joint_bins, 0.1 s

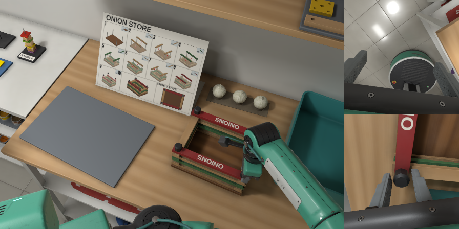R joints 73 133 -80 131 -82 81 -59, 192 -586 130, 0 1 -100, 84 -54 -1, 33. L joints 99 42 -89 88 97 -98 46, 646 251 211, 0 0 -100, 0 -100 0, 110. Torso joints 617. Base. Camera -114 -180 1060, 52 -25 -81, -40 -91 2

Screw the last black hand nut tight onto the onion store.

130 128 127 128 127 129 86 77 128 128 128 128 128 128 128 255 128 128 128 128
